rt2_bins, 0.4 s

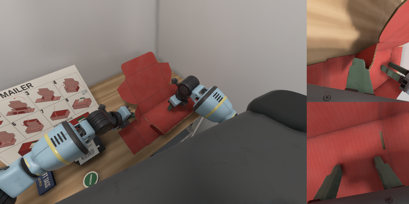R 495 -325 17, 26 6 -96, 23 -97 0, 60. L 504 -86 62, 35 -64 -69, 0 -73 68, 0. Base. Head -25 52. Camera 144 -31 614, 56 -26 -79, -42 -91 0

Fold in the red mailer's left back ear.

0 128 128 128 128 128 128 116 127 89 134 128 128 128 255 128 128 128 128 128
